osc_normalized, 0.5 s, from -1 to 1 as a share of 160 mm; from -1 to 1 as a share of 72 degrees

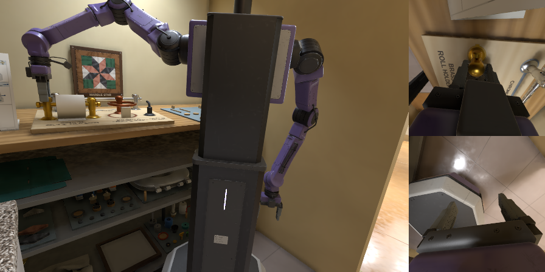R 199 -242 420, 0 0 -100, 0 -100 0, 94. L 18 740 958, 0 0 -100, 84 54 0, 41. Base. Camera -774 35 1082, 96 7 -27, 10 -99 7

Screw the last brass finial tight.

[0.000, 0.000, 0.000, 0.000, 0.000, 0.000, -1.00, -0.001, 0.001, -0.001, -0.002, 0.002, 0.147, 0.99, 0.000, 0.000, 0.000]
